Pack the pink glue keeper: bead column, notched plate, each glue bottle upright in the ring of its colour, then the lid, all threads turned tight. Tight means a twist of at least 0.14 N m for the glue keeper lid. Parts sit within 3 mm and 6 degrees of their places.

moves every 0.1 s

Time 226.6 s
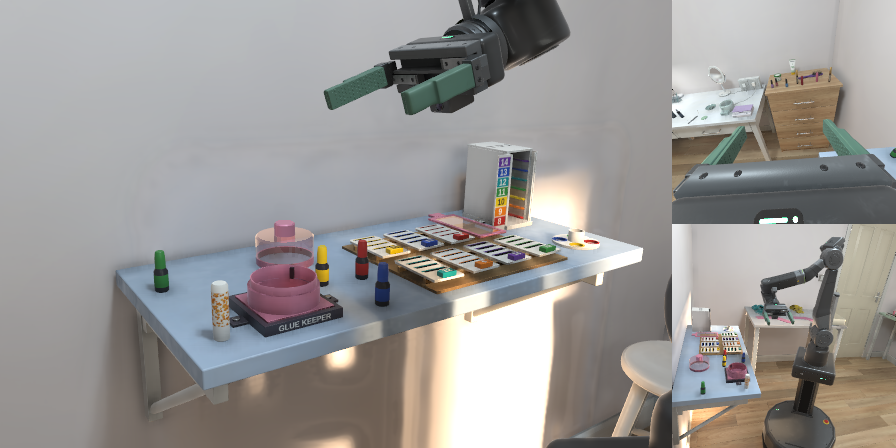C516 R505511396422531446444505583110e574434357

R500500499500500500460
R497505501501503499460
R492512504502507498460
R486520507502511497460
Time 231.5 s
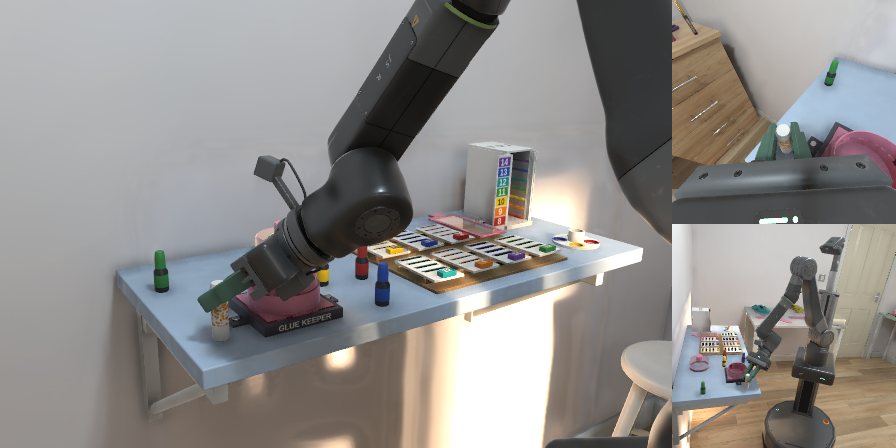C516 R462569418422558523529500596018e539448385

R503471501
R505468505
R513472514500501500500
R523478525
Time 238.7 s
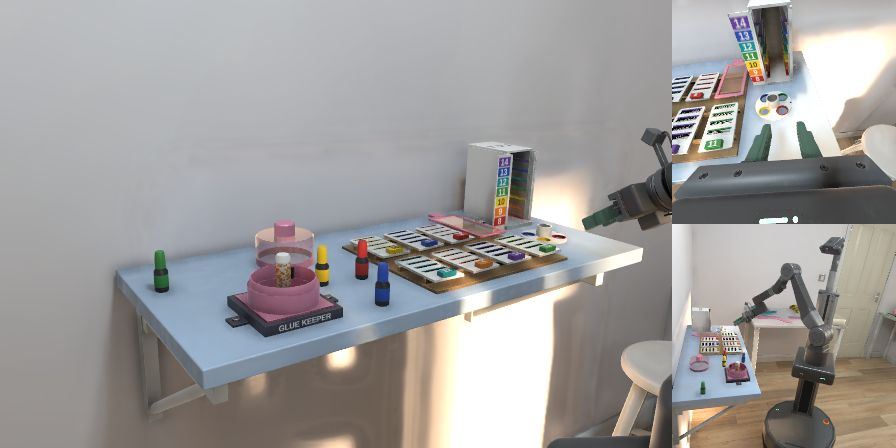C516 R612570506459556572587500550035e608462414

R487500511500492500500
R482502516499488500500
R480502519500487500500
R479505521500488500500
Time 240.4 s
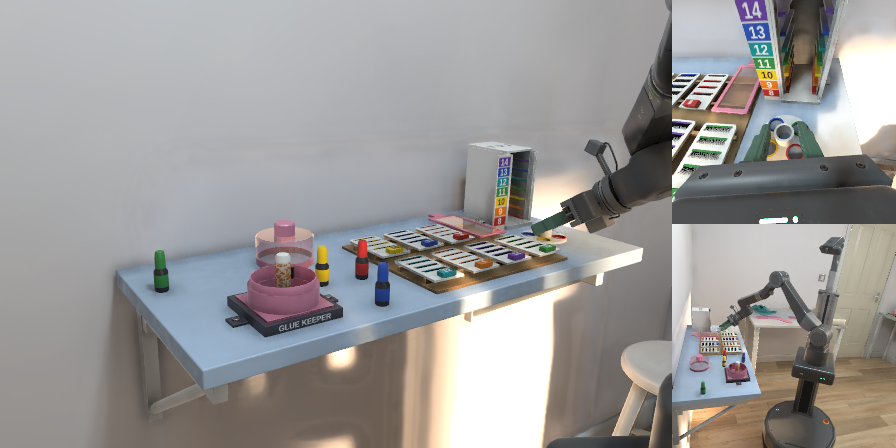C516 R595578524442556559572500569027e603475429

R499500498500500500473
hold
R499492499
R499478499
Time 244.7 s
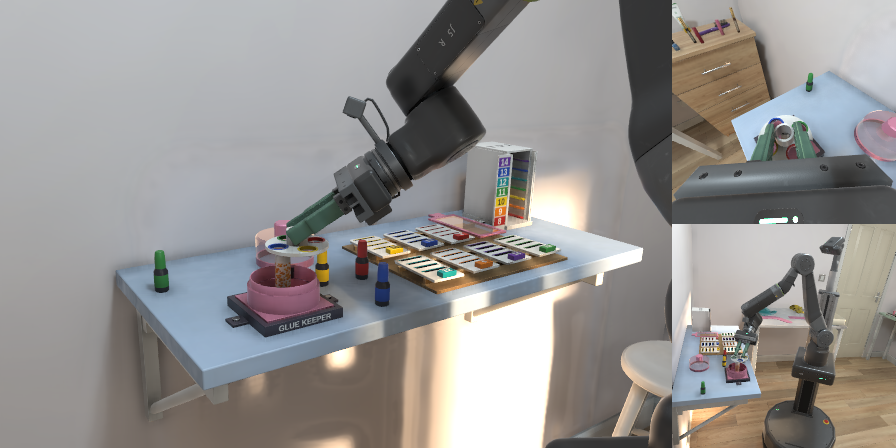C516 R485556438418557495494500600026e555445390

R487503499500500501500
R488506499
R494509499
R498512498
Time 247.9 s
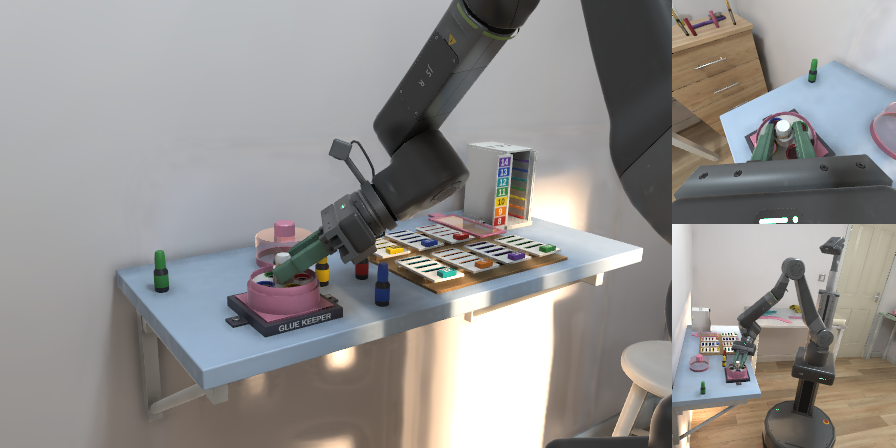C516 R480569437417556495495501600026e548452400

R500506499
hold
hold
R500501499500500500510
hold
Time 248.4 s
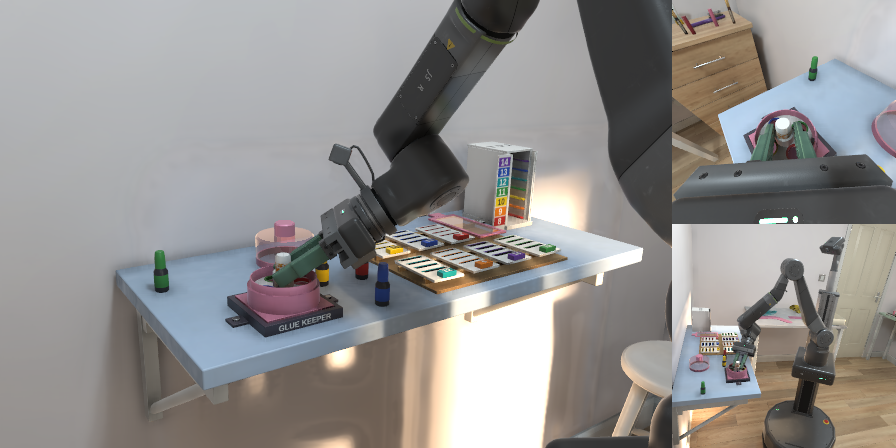C516 R480570437417556495495501600026e547453401

hold
hold
R500497500
R501487499
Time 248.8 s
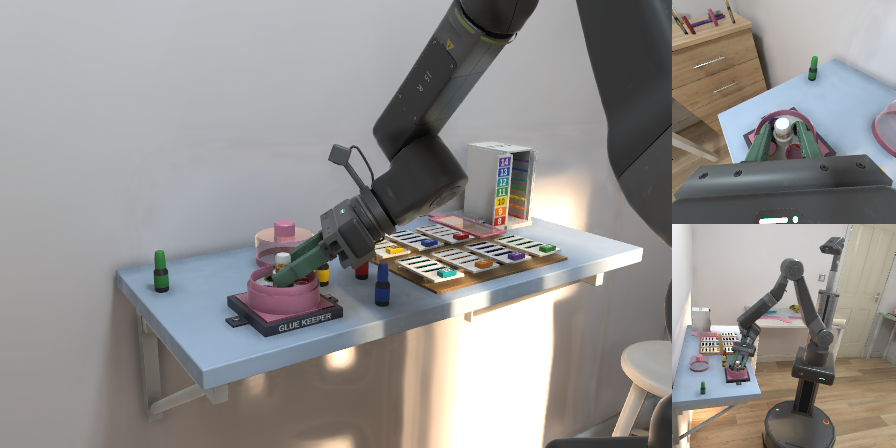C516 R480570437417556495495501600036e547453401

R501476499
R501470499
R502470501
R509478506
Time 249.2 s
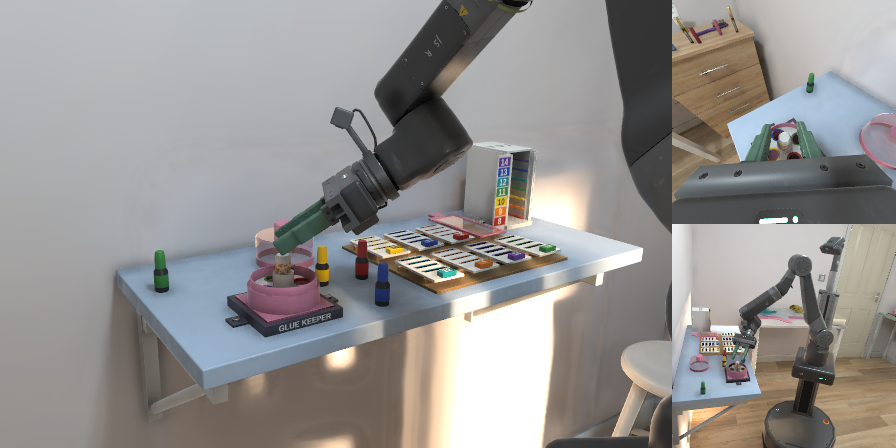C516 R481557438417556495495501600036e552447393

R518488513500499500500
R528498522
R535504528500499499500
R538507529
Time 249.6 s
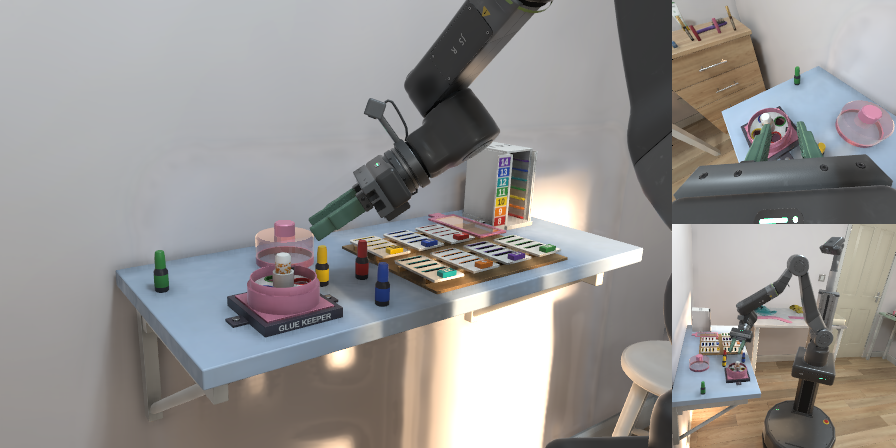C516 R494557449418557494493501600036e557447396

R539508529
R539508530501500499500
R538507530
R535506527
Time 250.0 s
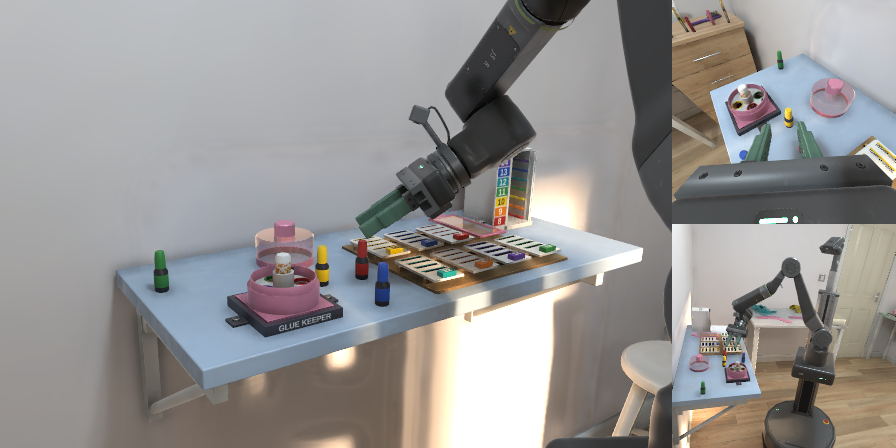C516 R510561462418557494493500600036e563452406

R531506524
R523505517
R515503511500499499500
R507501505
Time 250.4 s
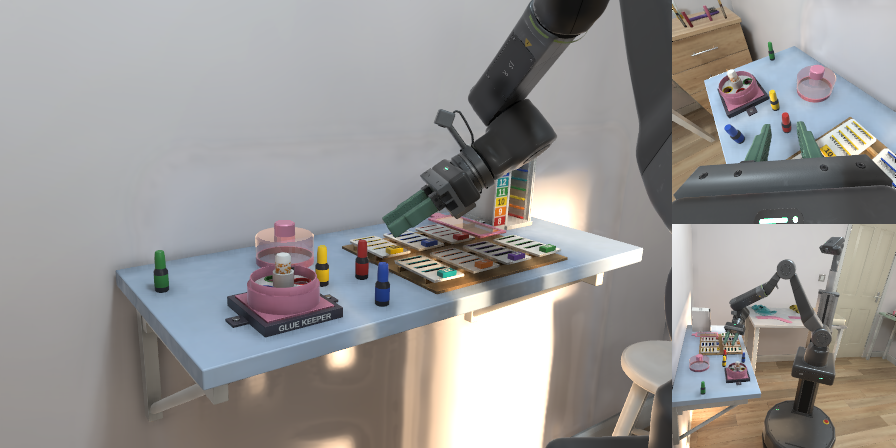C516 R519562469419558493492501600036e568455412

hold
hold
R499499499
hold
R499499499
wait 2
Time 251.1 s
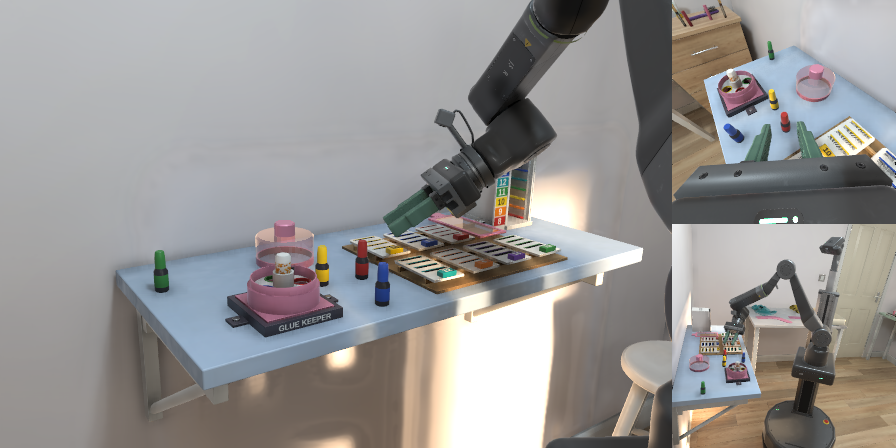C516 R519562469419558493492500600036e568456412

hold
R491506499501501500500
R483512498
R480514498
R481513498
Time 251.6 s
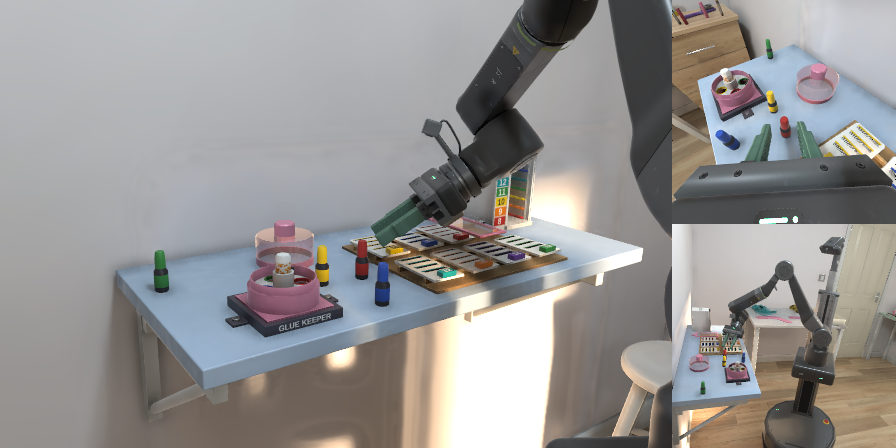C516 R514567469419558494493500600036e565457414

R483512499
R487509498
R493504499
hold
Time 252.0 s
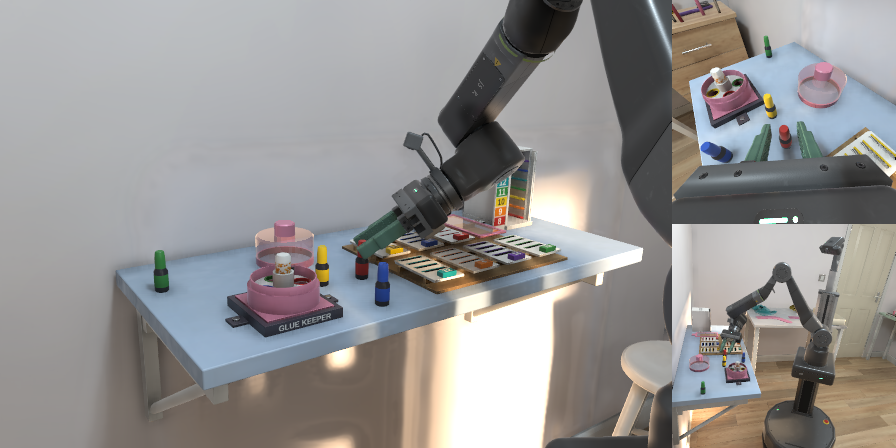C516 R508571469419558495493500600036e561460416

hold
hold
hold
R500500499
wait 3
R500500499500500500464
hold
R500499499
hold
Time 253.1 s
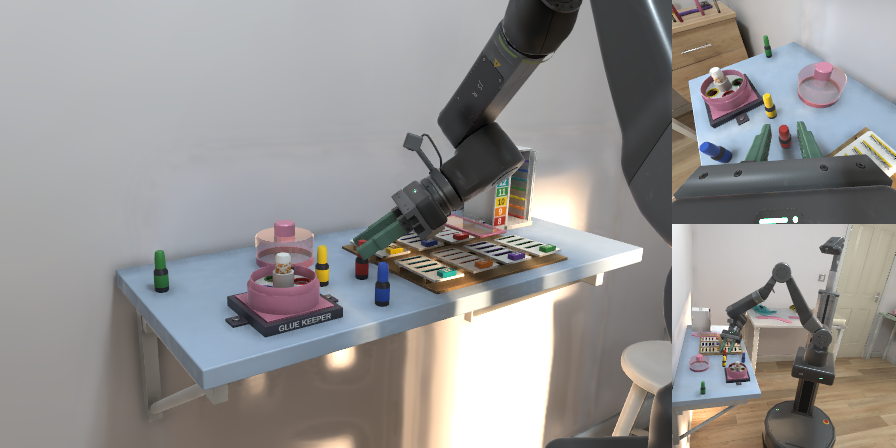C516 R508571469419558495493500600036e561460417

hold
hold
hold
hold
R500495499
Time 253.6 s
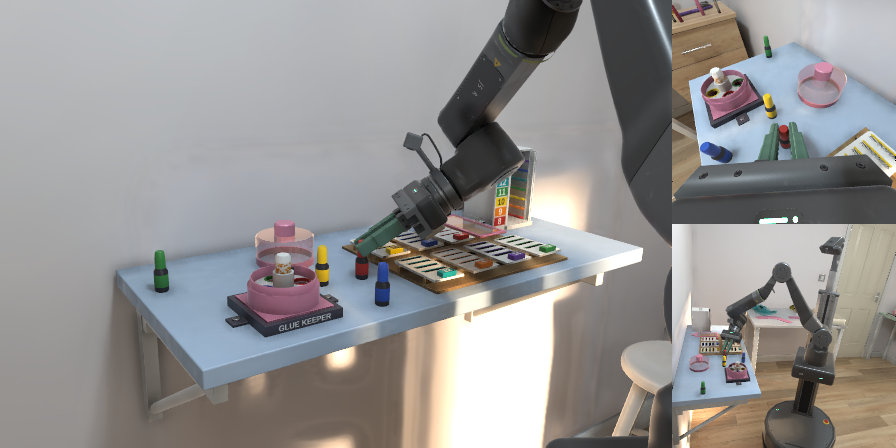C516 R508571469419558495493500600014e561460416

R500486499
R496480494500498500500
R489480485500496500500
R481482475500494500500
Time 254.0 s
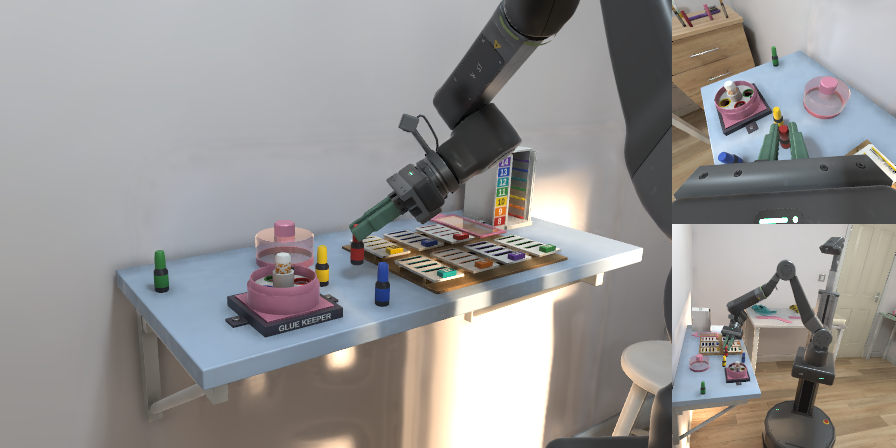C516 R505563465419558491489500599014e561456411

R475482467500492500500
R471482462500490500500
R470482461500489500500
R472485464500490500500
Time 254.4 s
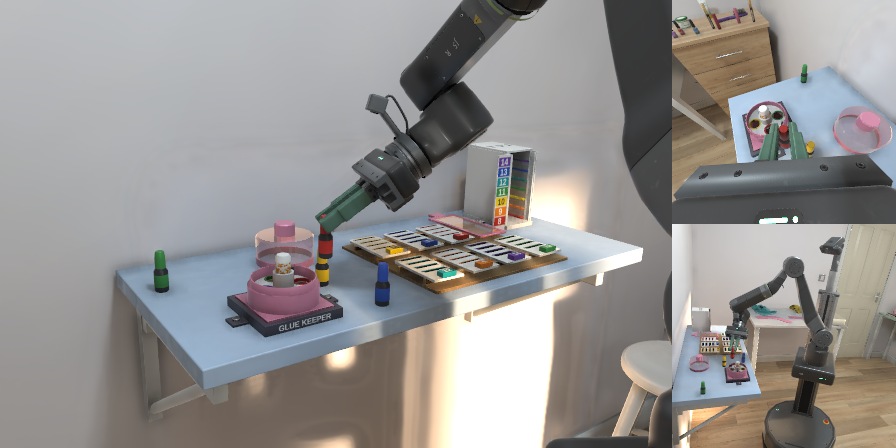C516 R494556451421558481477500597014e556450402

R477488470500492500500
R484495478500495501500
R491503486500497501500
R496507493500498500500
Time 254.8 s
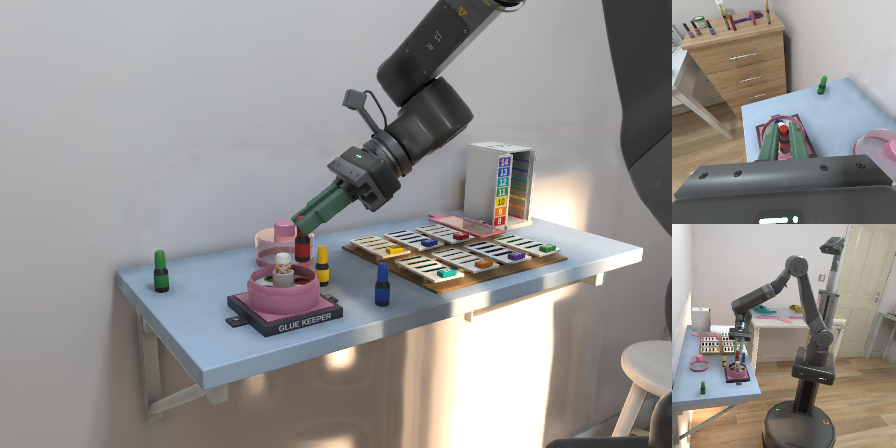C516 R487555441423558474468500595014e553449397

hold
hold
hold
hold
R500508500
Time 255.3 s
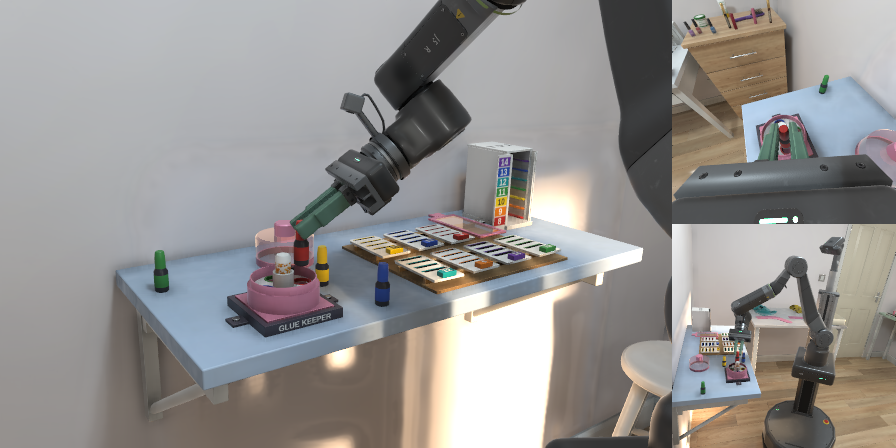C516 R487555440423558474468500595014e552449398

R500516500
R500517500
R500514499
R501512499
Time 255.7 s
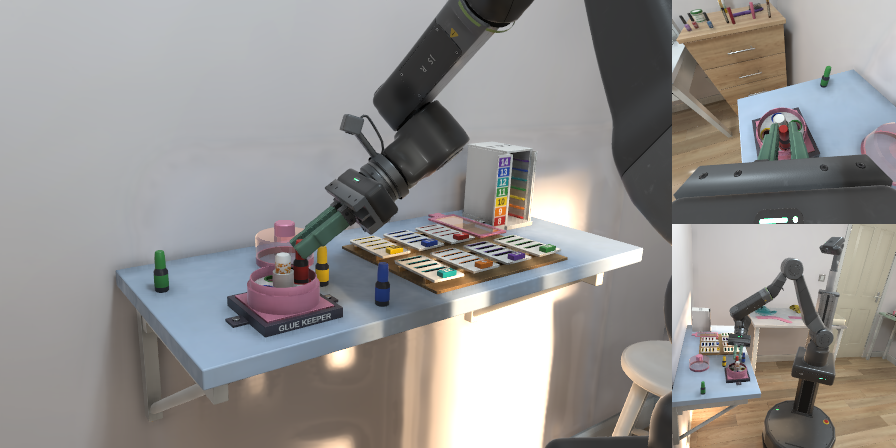C516 R487563441423558474468500595014e550452402

R501511499
R500510499
R500508499
R500505499
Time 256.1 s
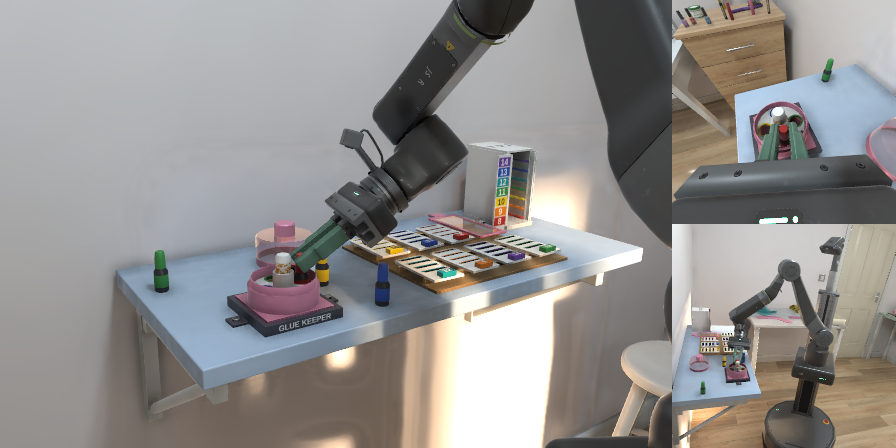C516 R487567441423558474468500595014e549454405

hold
hold
R500501499500500500510
R500501499500500500507
hold
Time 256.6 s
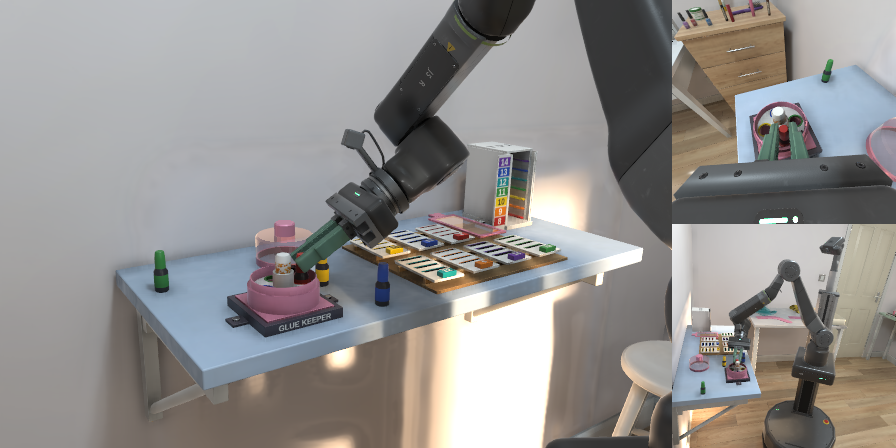C516 R487567441422557474468500595014e549455406

hold
R500500499
hold
R500492499
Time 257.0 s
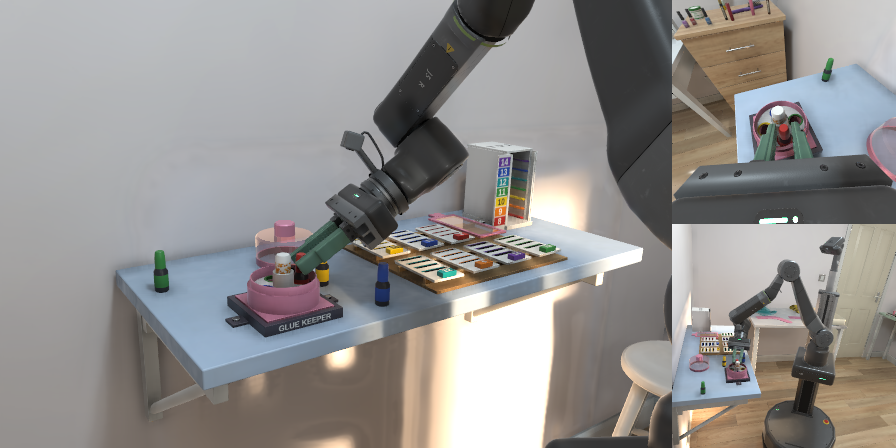C516 R487567441423558474468500595021e549455406

R500480499
R500474499
R501477499
R501484499500498498500
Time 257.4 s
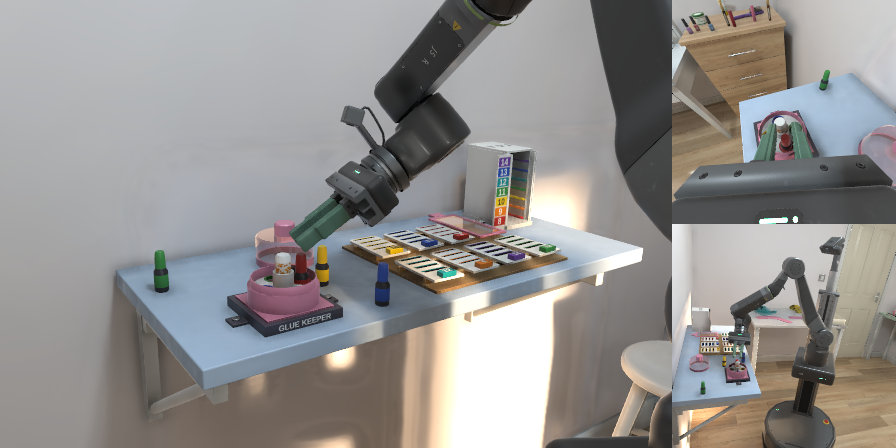C516 R487558441423558474468500595021e552451400

R502490498502496495500
R503497497503493491500
R505501496505491489500
R506503496506489487500
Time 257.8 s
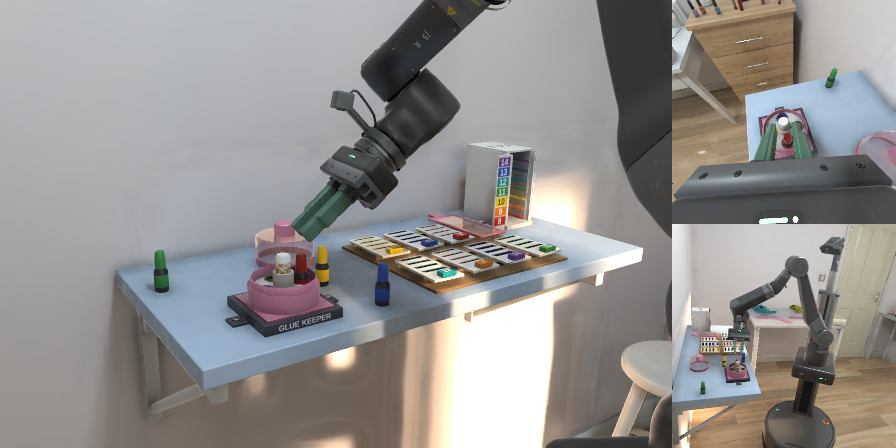C516 R488556440433568470459500591021e551449396

R507504495507489486500
R506504496507489486500
R506503497508488487500
R507503497508488488500
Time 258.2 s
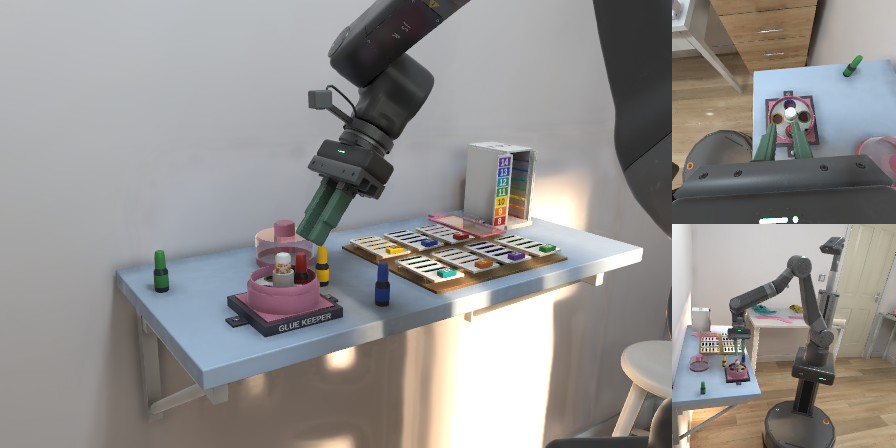C516 R491558439453583468444500583021e547448392

R507503497509487488500
R507502497509486489500
R506502497508485491500
R506502498508484493500
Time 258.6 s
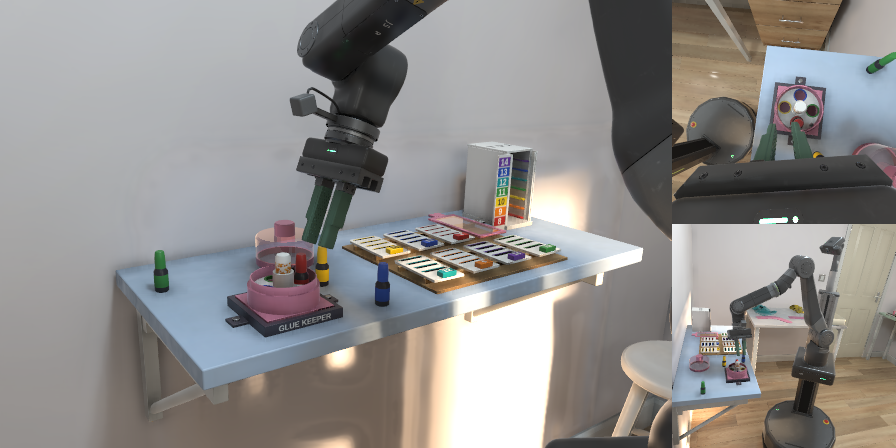C516 R493559438471591472430500571021e544448389

R505502498507484494500
R505501497506483495500
R505501497506482496500
R504501498505482497500
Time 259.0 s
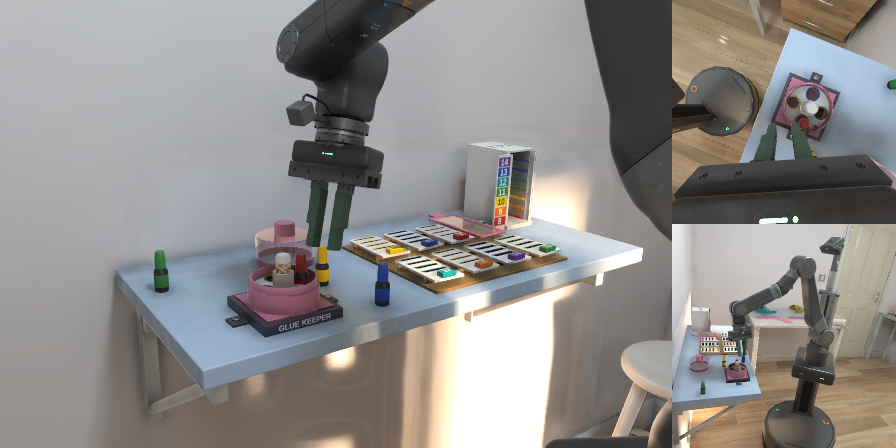C516 R495560437486596476414500551021e541448387

R504500498504482498500
R504500498503481499500
R504500498503481499500
R503501498502481500500
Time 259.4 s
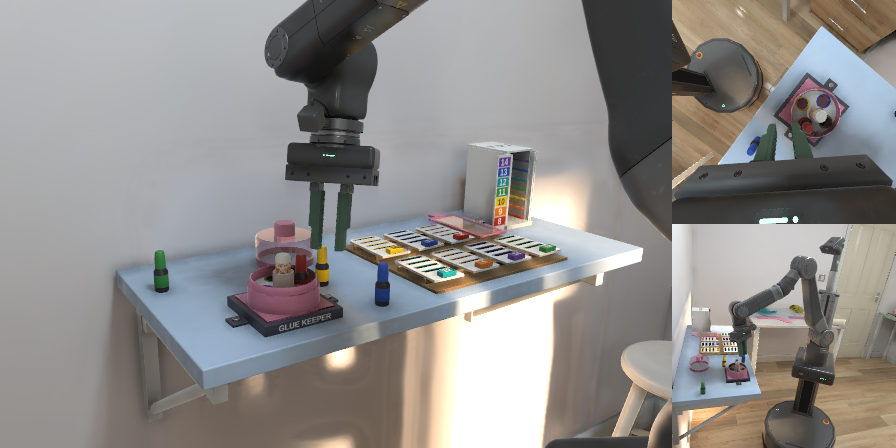C516 R497561437495598479402500522021e540448386

R503500498501481500500
R503500498500481500500
R503500497500481500500
R503500498500481500500
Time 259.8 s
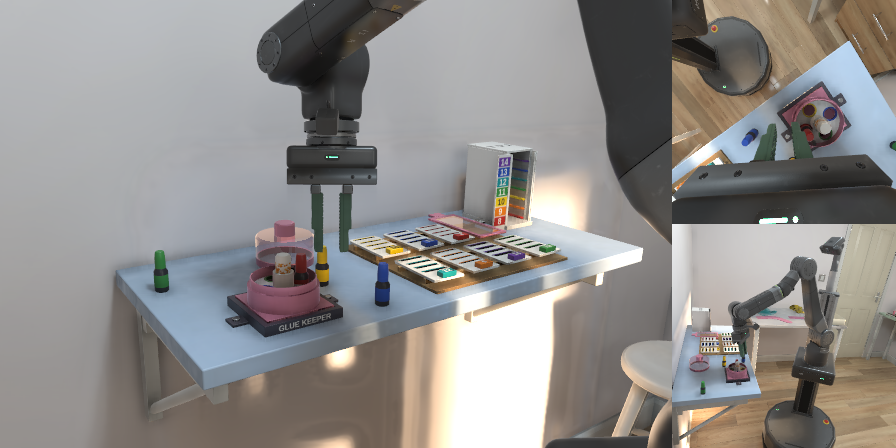C516 R498561436501598479400500493021e538448386

R503500498500481500500
R503500498500481500500
R503500498500481500500
R503500498500481500500
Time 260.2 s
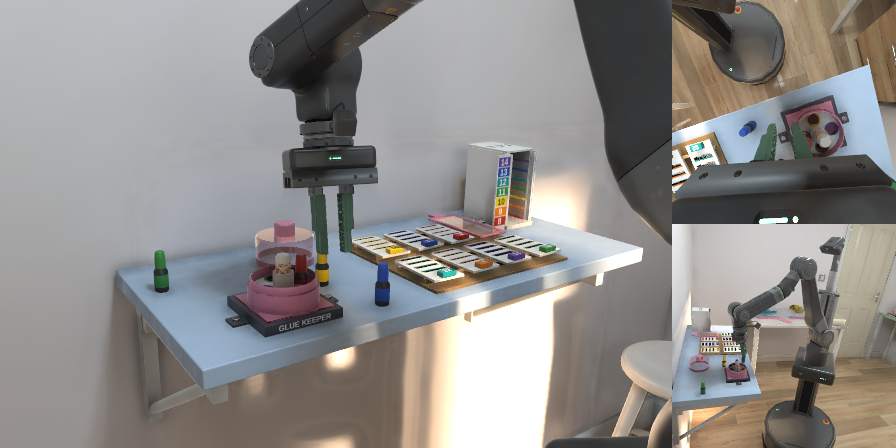C516 R499561436507598480406500465021e537449385

R503500498500481500500
R503500498500481500500
R503500499500481500500
R502500499500481500500
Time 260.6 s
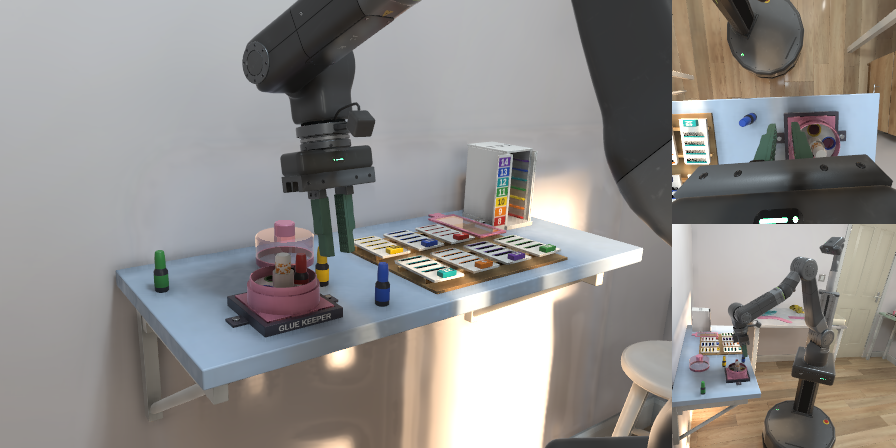C516 R500562436512598483420500439021e536449385

R503500499501481500500
R503500498501481500500
R503500498500481500500
R502500499500481500500
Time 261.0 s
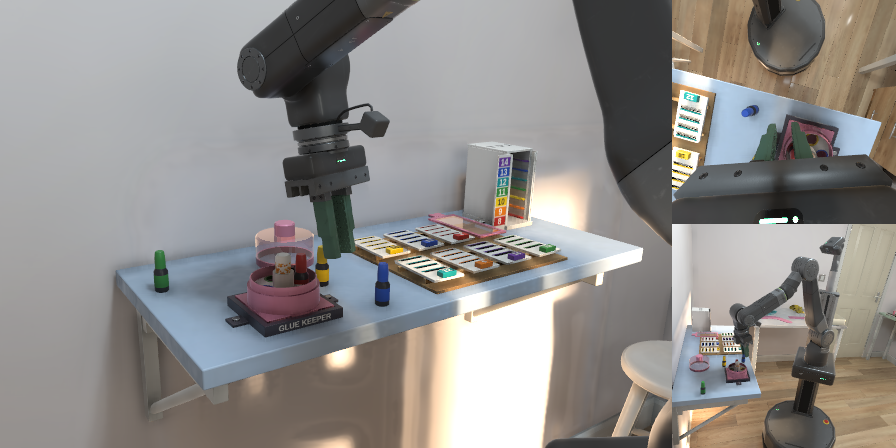C516 R501562435517598488441500419021e536449383

R502500499500481500500
R503500498500481500500
R503500499500481500500
R502500499500481500500
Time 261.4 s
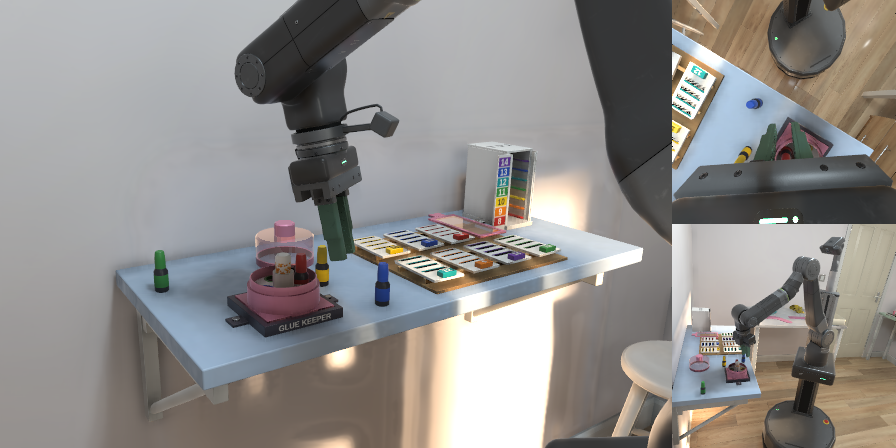C516 R502562435519598492463500407021e535448382

R502500499500481500500
R503500499500481499500
R503499499500482498500
R503499499501482497500
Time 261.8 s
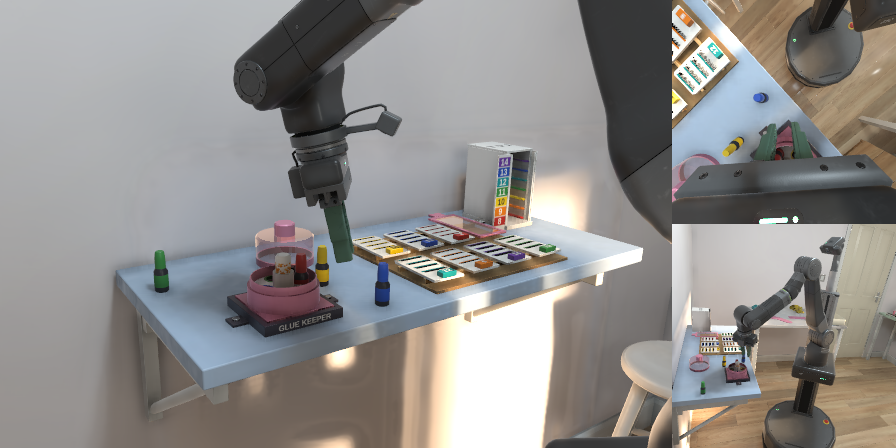C516 R503562435522597498494500400021e535448380

R503500498501481497500
R504500498500481495500
R504500499501482494500
R504500499502483493500
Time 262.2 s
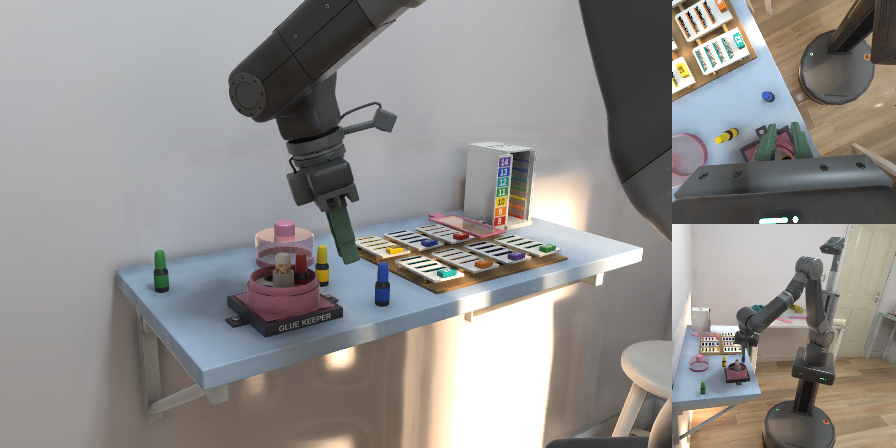C516 R504563435529596506522500403021e534447378

R504499499503483492500
R505499499503483491500
R506500499504484490500
R505500499506485490500
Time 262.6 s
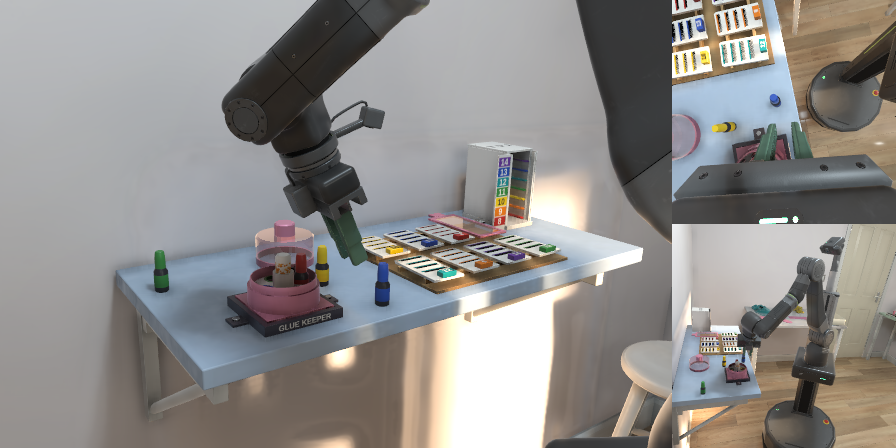C516 R506563435538591519546500411021e532448376

R505499500507486490500
R505499500507487489500
R505499500508487488500
R504498500509488489500
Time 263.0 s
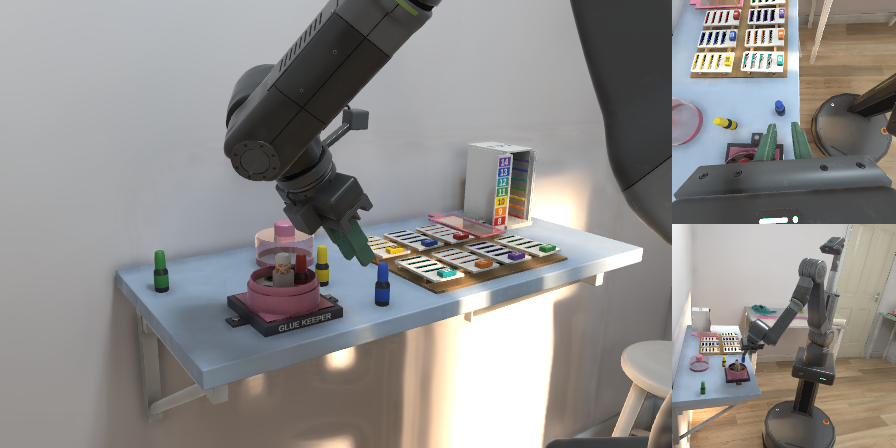C516 R507563436546580537563500423021e528449373

R504498500510488489500
R505498500511489490500
R504498500510489491500
R503498500508491492500
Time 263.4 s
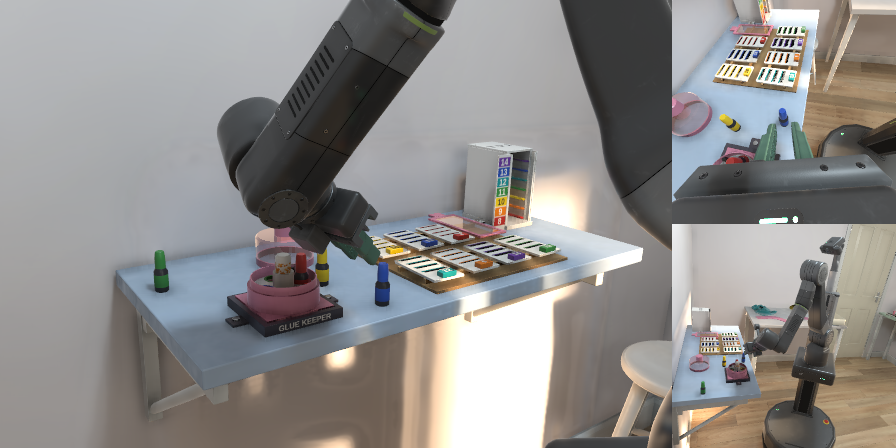C516 R509562436549568555574500433021e525450371

R502499499506494494500
R502499499504497497500
hold
hold
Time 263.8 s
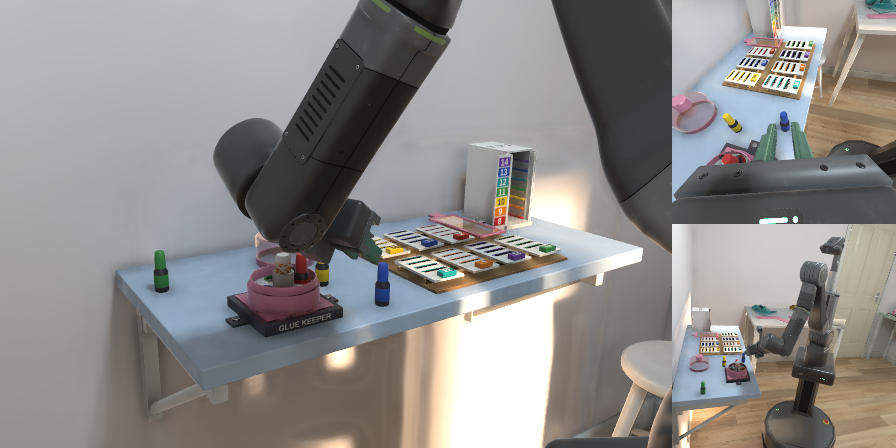C516 R509562436549559564579500439021e523451371

hold
hold
hold
R502499500
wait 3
